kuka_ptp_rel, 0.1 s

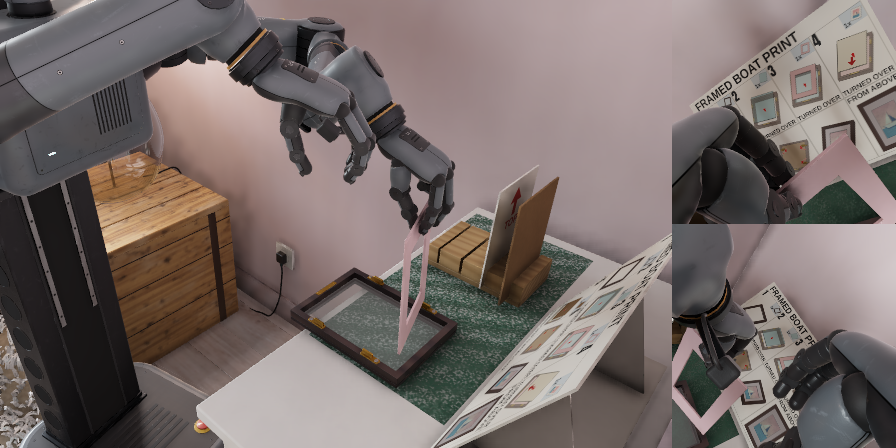R joints 83 56 -52 95 -105 72 -147, 589 -15 367, 10 7 -99, 90 41 12, 40, tips 17 19 124, 26 75 125, 6 75 125, -15 76 121. L joints 68 56 -63 106 45 -75 71, 667 115 240, 10 1 -100, -99 -5 -10, 0, tips 17 -38 123, 24 -53 124, 6 -51 124, -14 -42 56. Torso joints 649. Base. Camera 907 -543 666, -42 73 -53, 86 51 2

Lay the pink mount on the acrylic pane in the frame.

R: PTP_REL {A1 -0.07, A2 0.10, A3 0.04, A4 0.02, A5 0.06, A6 -0.05, A7 -0.07}
R: GRIP(39.8)
L: PTP_REL {A1 0.09, A2 -0.23, A3 -0.09, A4 -0.19, A5 -0.07, A6 -0.04, A7 0.03}
